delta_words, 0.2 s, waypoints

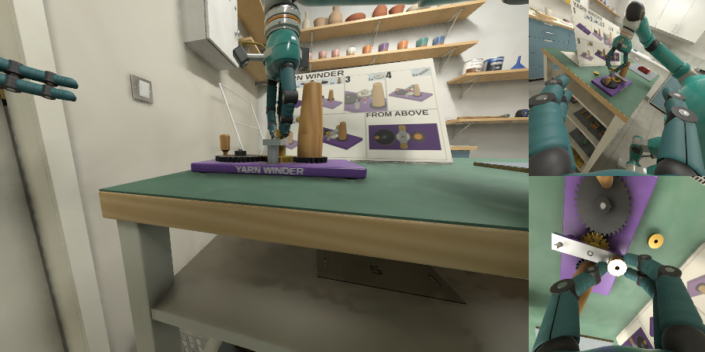R 32 -29 333, 1 100 0, -15 0 99, 21, tips 0 -21 145, 12 17 146, -12 17 146. L -301 -112 238, 95 7 29, 30 -33 -90, 126, tips 0 75 145, 12 -74 147, -12 -74 147. Base. Camera 44, 0 18 98, 100 0 0

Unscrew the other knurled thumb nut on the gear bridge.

R right 0 ccw 3 open 3t500500500i500501500m500502500 B500500500
